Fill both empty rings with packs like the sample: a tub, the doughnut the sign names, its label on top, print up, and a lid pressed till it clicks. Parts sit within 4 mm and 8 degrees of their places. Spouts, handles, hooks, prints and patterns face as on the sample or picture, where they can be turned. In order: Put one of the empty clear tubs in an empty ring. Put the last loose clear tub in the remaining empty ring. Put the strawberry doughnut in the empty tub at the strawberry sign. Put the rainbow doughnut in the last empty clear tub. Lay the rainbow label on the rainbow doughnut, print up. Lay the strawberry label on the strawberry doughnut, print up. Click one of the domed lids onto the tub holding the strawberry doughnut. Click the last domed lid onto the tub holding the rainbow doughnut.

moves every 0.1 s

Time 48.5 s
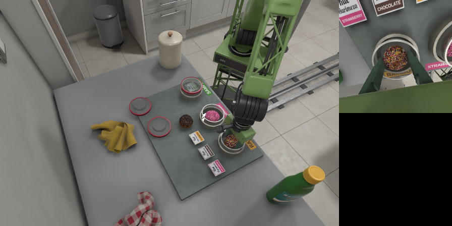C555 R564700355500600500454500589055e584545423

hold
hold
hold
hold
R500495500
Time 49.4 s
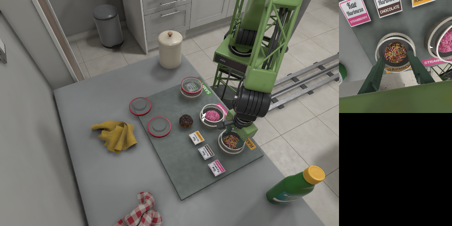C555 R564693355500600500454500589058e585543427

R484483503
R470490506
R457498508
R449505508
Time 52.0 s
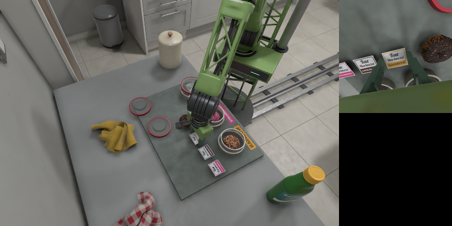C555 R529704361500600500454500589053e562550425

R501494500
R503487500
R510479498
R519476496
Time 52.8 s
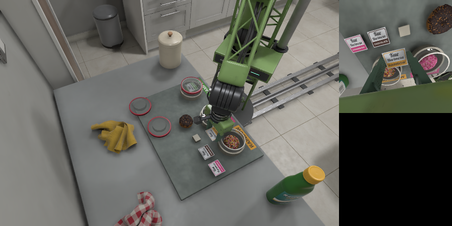C555 R547690358500600500454500589053e576542431

R546496492
R538502493
R524508495
R512510497
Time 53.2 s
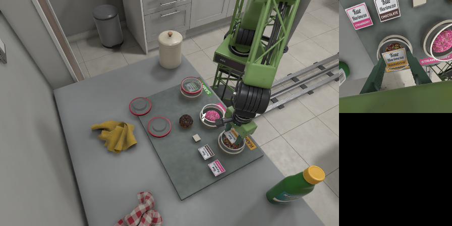C555 R563690355500600500454500589053e585541429

R503507500
hold
hold
hold
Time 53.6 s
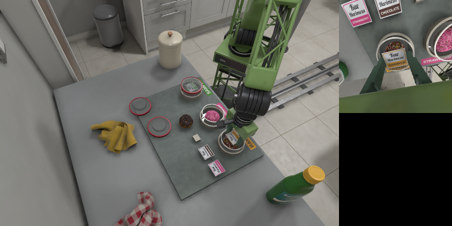C555 R564692355500600500454500589053e585542428

R500505500
R500511500
R500512500
R500510500
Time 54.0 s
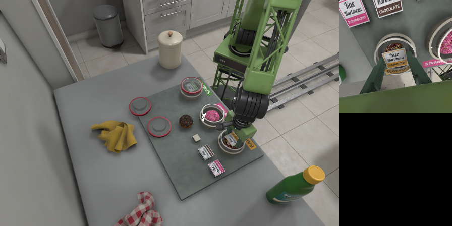C555 R564696355500600500454500589053e585543426

R500507500
R500506499
R500503500
R500502500500500500503
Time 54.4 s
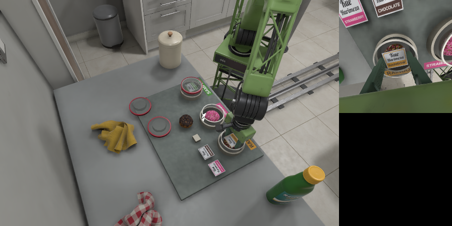C555 R564698355500600500454500589053e584545424

hold
hold
hold
R500495500
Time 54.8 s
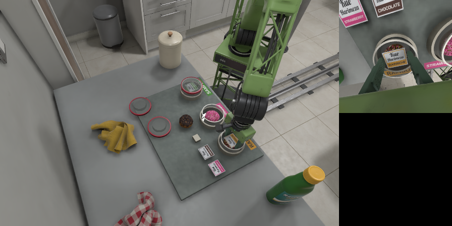C555 R564698355500600500454500589056e584545424

R500491500
R500488500
R500487499
R497485495
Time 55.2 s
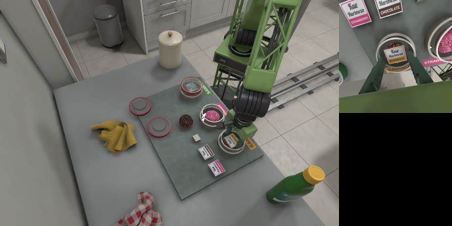C555 R564693354500600500454500589056e585543427

R492484489500500500503
R484490478
R478497468
R473506461
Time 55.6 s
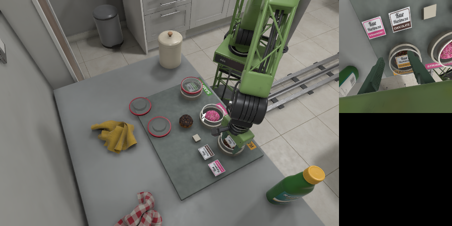C555 R556689344500600501454500589059e582545424

R472511459
R475516463
R480518471
R488517483
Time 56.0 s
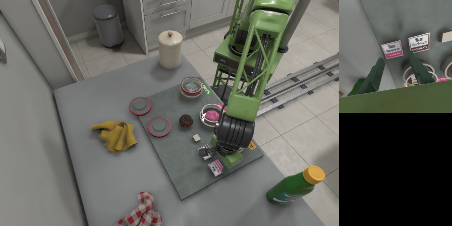C555 R547696329501600501454500589059e575556412

R495514492
R499508497
hold
hold
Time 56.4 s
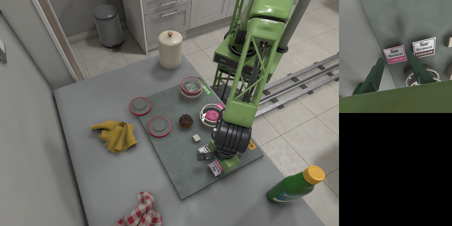C555 R546699328500600500454500589059e574559409

hold
R500505500
R500511500
R500512500
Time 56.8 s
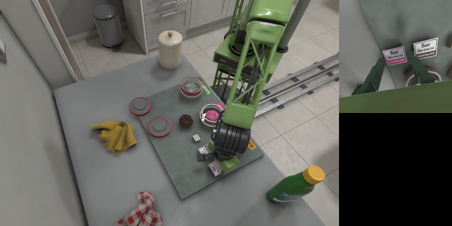C555 R546702328500600500454500589059e573560409

R500508500
R500504500
R500503500
hold
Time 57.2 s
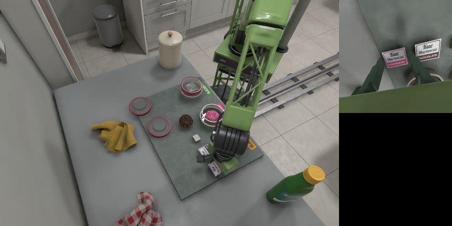C555 R546704328500600500454500589059e573561407

R500501500499500500493
hold
hold
hold
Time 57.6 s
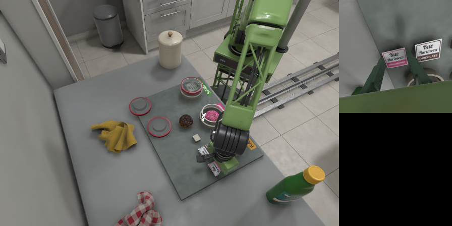C555 R546704328500600499454501589053e573561408

hold
hold
hold
hold
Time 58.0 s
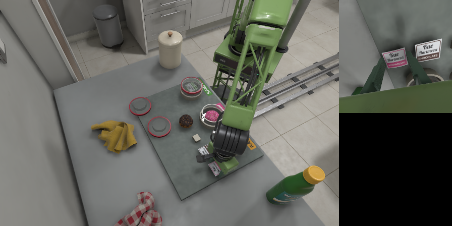C555 R546704328500600499454501589052e573561408

R500494501
R500488504
R501480512
R501476522
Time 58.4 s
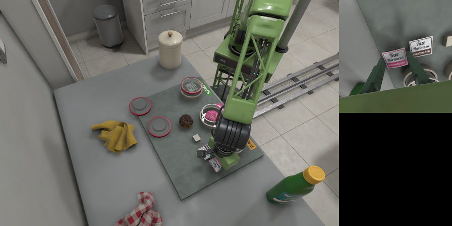C555 R546699330500600499454501589052e574557411

R501477535
R501482543
R501487548
R501490551
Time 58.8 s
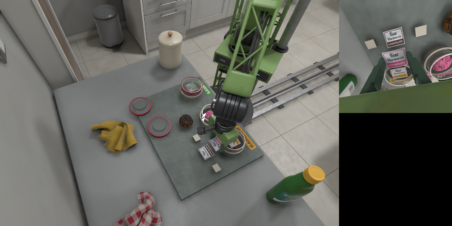C555 R547691351500600499454501589052e576546425

R502493551501500500500
R502493551
R501494551
R501496551
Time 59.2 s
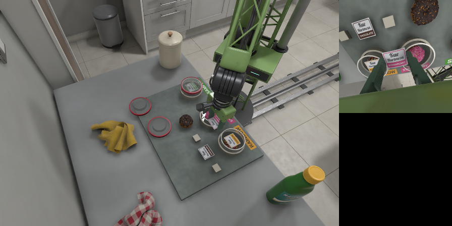C555 R547688373500600499454501589052e577537439

R502502545
R501506537
R501509524
R501509512
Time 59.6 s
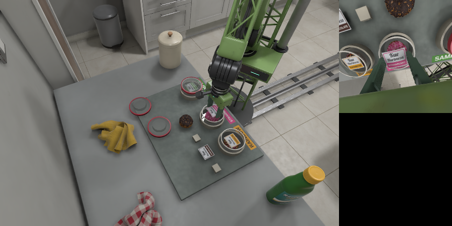C555 R548691387500600499454501589052e577533447

R500506503
R500502501
hold
R500500500
R500501500
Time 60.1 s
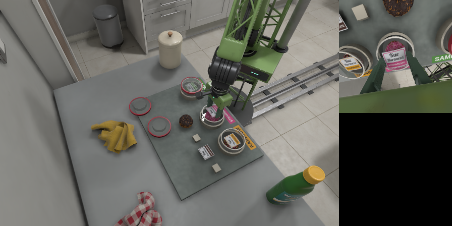C555 R548692387500600500454500589052e576533446

R500506500
R500511500500499500500
R500513500
R500511500
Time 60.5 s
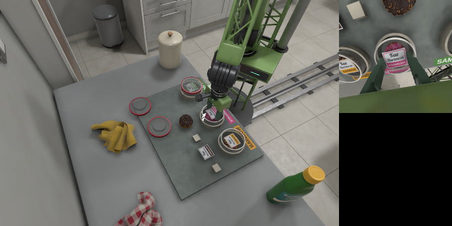C555 R548696387500600500454500589052e575535444

R500508500
R500506500
R500503500
R500502500500500500504
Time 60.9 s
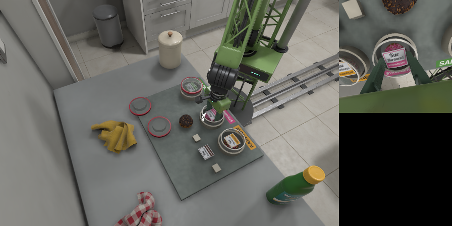C555 R548698387500600500454500589052e574536442

hold
hold
hold
R500495500
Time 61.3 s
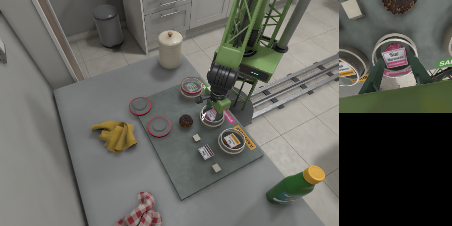C555 R548698387500600500454500589056e574536441

R500491500
R500487500
R498487500
R492487502499501502500
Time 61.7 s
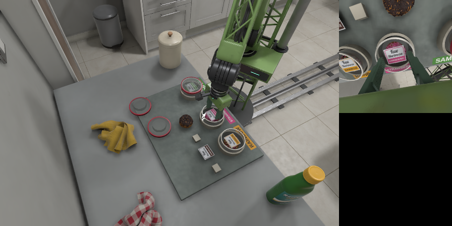C555 R547693387500600500454500589056e576534445

R483489504499502504513
R470492507498504506500
R458495510497506509500
R450497512497507511500
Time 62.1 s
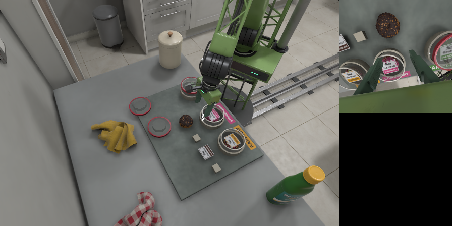C555 R533690391489599496460499592069e573532450

R448498512497507512500
R448500512497507512500
R449500513497507512500
R451500512497507512500
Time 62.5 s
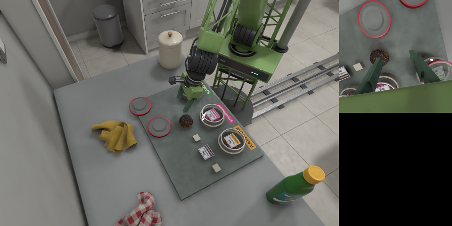C555 R511689396472596494470497595069e566533453

R453499511497507511500
R455499511497507511500
R455500511497506511500
R455501510497506511500
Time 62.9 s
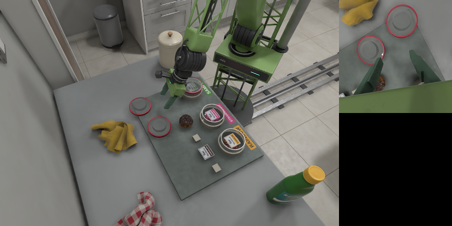C555 R491689401457590493480498598069e559535454

R456503510497506511500
R457505509497506511500
R458509507498506510500
R462513505498506510500
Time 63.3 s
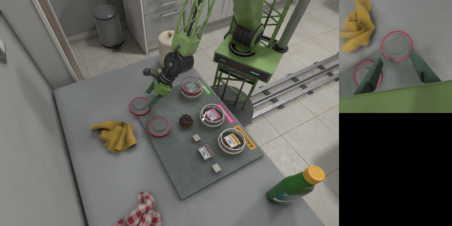C555 R473692405444583495489499599069e549539452

R472513503498504508500
R483510501498502505500
R492505500
hold
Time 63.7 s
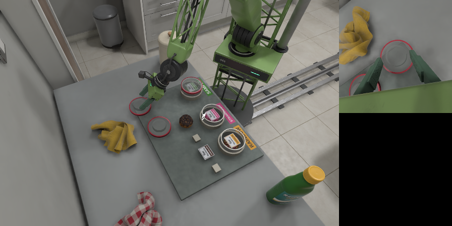C555 R467696405439579495492501600069e543544449

hold
R496505499
R491511499501501500500
R490512499
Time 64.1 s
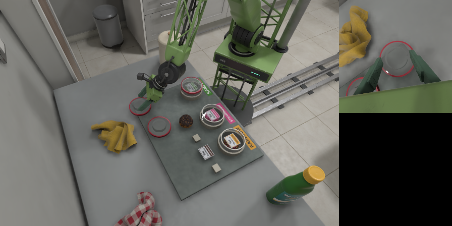C555 R464699405439579496493500600069e541546447

R493509499
R495507500
R496506499
R498503499
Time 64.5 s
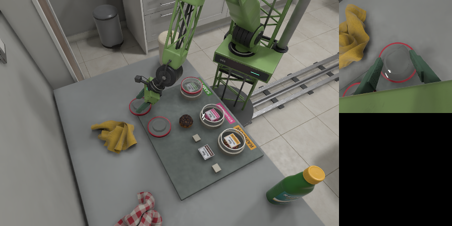C555 R462702405439579496493500600069e538549445

R499501500
hold
hold
hold
R500501500500500500490
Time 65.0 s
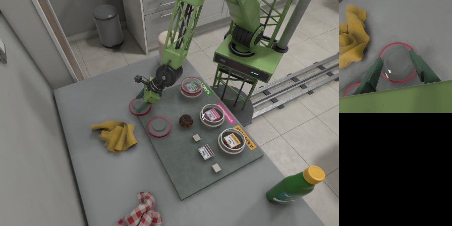C555 R462702405439579496493500600069e538549445

R500501500500500500487
hold
hold
hold
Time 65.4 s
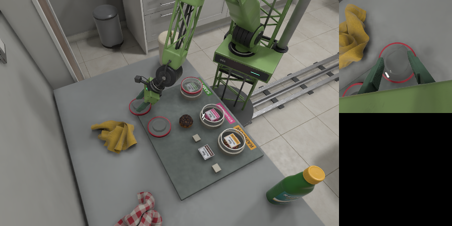C555 R462702405439579496493500600058e537549445

R500500500500500500497
hold
hold
R503496499500499500500
R508491498500498500500
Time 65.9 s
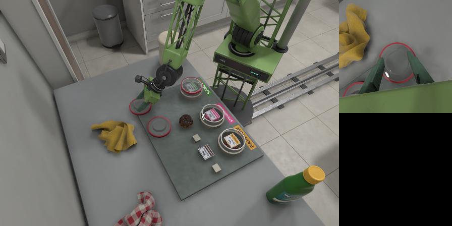C555 R463701405439579495492500600057e538548445

R520487495500496500500
R531486492500494500500
R541486490500492500500
R546487489500490500500
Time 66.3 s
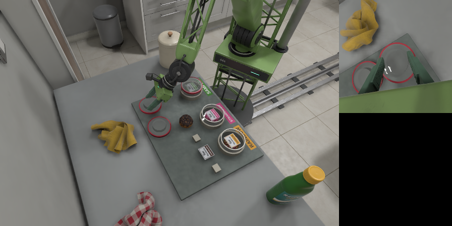C555 R477695401440579489482500598057e548543447

R549488488500490500500
R549488488500490500500
R549489488500490500500
R549489489500489499500
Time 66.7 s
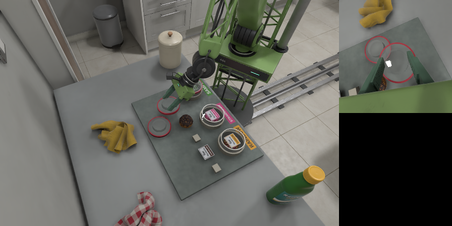C555 R499690396442579480467500594057e562536449

R549489488500489499500
R549488489500490500500
R550489488500490500500
R550489488500490499500
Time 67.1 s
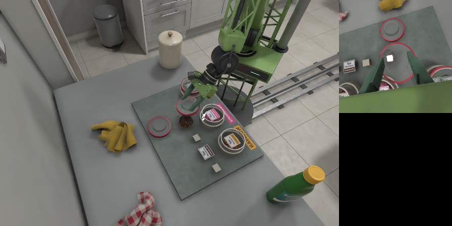C555 R520685391446579471453500588057e575531452

R549491488500490499500
R549493488500490500500
R545498489500491500500
R538502491500492499500
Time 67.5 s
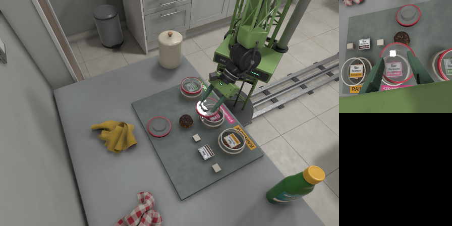C555 R540683386450579464441500581057e587528454

R524507494500494499500
R512509497
R503507499
hold
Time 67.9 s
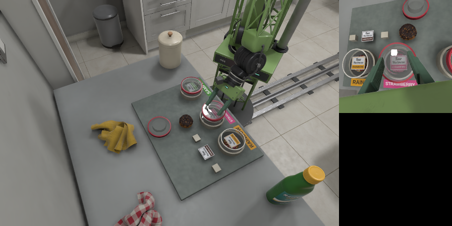C555 R545686385452579462438500579058e589529451

hold
hold
R500504500
R501507500
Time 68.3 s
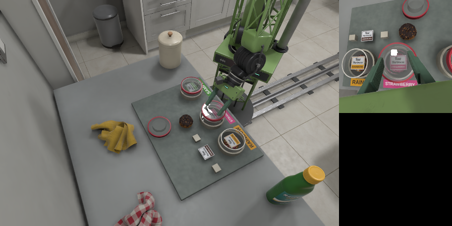C555 R545687385452579462438500579059e589529450

R501509500
R500508500
R500507500
R500505500
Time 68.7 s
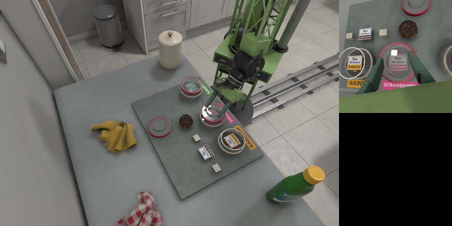C555 R545690385452579462438500579060e588531447

hold
hold
hold
R499503500
R499506499
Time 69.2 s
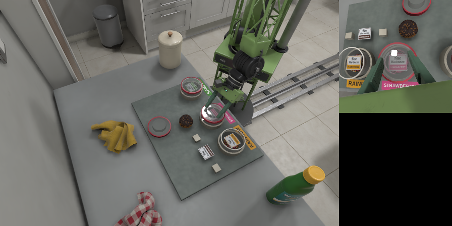C555 R545690385452579462438500579060e588531446

R498509498500500500505
R497514498
R497517497
R496519497
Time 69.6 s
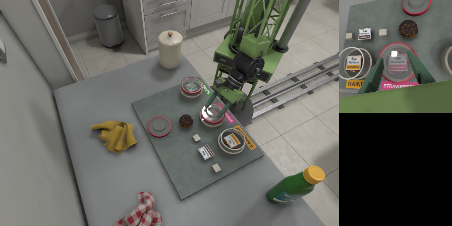C555 R545691385451578461438500579060e587532444

hold
R496517497
R497512498
R499507499
R499502500
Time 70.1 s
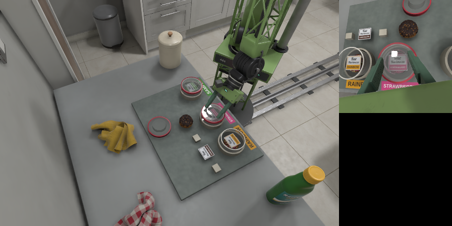C555 R545691385451578461438500579060e588532445

R500499500
R500497500
R500496500
hold
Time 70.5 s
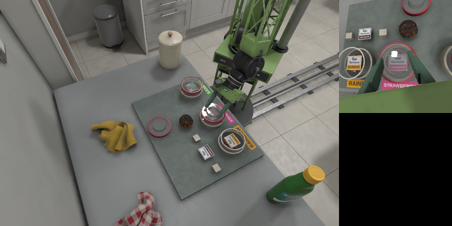C555 R545690385452579462438500579060e588531446

hold
hold
R500501500
R500502501
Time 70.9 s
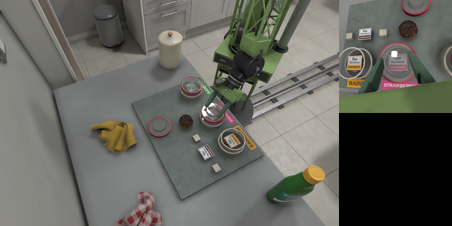C555 R545690385452579462438500579060e588531446

R500503501
R500502500500500500510
R500501499500500500508
hold
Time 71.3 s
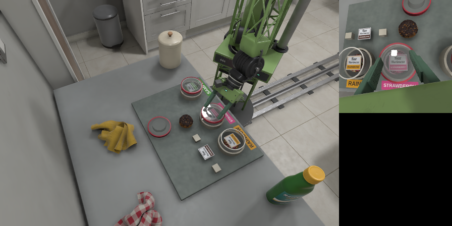C555 R545690385452579462438500579068e588531446

R500501500
hold
hold
R500494500
R498487500
